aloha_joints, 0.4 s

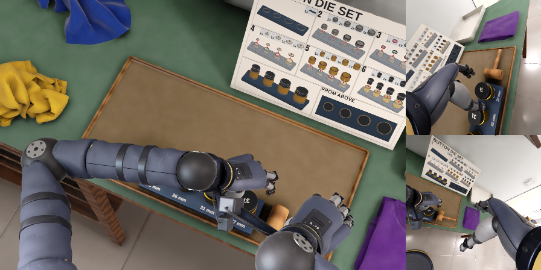R joints 128 19 -80 103 -87 100 -96, 433 5 396, 0 0 -100, 100 0 0, 96, tips 15 -12 123, 21 106 124, 4 106 125, -13 107 122, -28 104 102. L joints 64 52 -59 121 61 -75 33, 505 154 121, 0 0 -100, -87 50 0, 80, tips 15 1 125, 24 -94 126, 6 -94 126, -10 -40 60, -22 -40 54. Torso joints 620. Camera 147 -38 1321, 31 27 -91, 65 -76 0
[1.112, 0.914, -1.032, 2.105, 1.069, -1.302, 0.569, 0.83, 0.015, 0.001, 0.125, 0.024, -0.094, 0.126, 0.006, -0.094, 0.126, -0.010, -0.040, 0.060, -0.022, -0.040, 0.054, 2.229, 0.325, -1.396, 1.789, -1.520, 1.742, -1.672, 1.00, 0.015, -0.012, 0.123, 0.021, 0.106, 0.124, 0.004, 0.106, 0.125, -0.013, 0.107, 0.122, -0.028, 0.104, 0.102, 0.620]

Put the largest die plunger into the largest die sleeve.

[1.271, 0.939, -0.965, 2.137, 1.251, -1.434, 0.579, 1.00, 0.016, 0.012, 0.124, 0.024, -0.105, 0.125, 0.006, -0.106, 0.125, -0.010, -0.040, 0.063, -0.021, -0.039, 0.058, 2.229, 0.325, -1.397, 1.788, -1.520, 1.742, -1.673, 1.00, 0.015, -0.012, 0.123, 0.021, 0.106, 0.124, 0.004, 0.106, 0.125, -0.013, 0.107, 0.122, -0.028, 0.104, 0.102, 0.620]
